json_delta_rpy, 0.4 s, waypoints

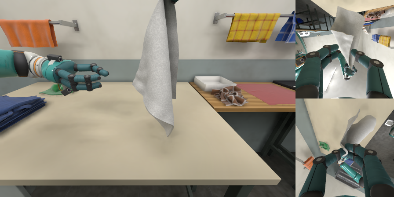R 521 -48 1165, 29 39 -88, -89 -23 -39, 0, tips 0 -6 142, 12 8 144, -12 8 144. L 525 134 983, -13 -98 -13, 97 -15 18, 30, tips 0 24 146, 12 -23 147, -12 -23 147. Base. Head 0 26. Camera 200 0 1074, 90 0 -44, 0 -100 0

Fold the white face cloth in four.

{"right": {"position": {"x": -20.7, "y": 1.5, "z": 1.7}, "rotation": {"roll": -0.1, "pitch": -0.1, "yaw": 9.4}, "thumb": {"thumb_x": 0.0, "thumb_y": 20.6, "thumb_z": -12.8}, "index": {"index_x": 0.0, "index_y": -16.9, "index_z": -8.2}, "middle": {"middle_x": 0.0, "middle_y": -15.7, "middle_z": -7.6}}, "left": {"position": {"x": -22.6, "y": -5.2, "z": -5.0}, "rotation": {"roll": -1.0, "pitch": 2.8, "yaw": -4.6}, "thumb": {"thumb_x": 0.0, "thumb_y": 0.4, "thumb_z": 0.0}, "index": {"index_x": 0.0, "index_y": -0.5, "index_z": -0.1}, "middle": {"middle_x": 0.0, "middle_y": -0.5, "middle_z": -0.1}}, "base": {"forward": 0.1, "left": 0.2, "turn_left": 0.0}}
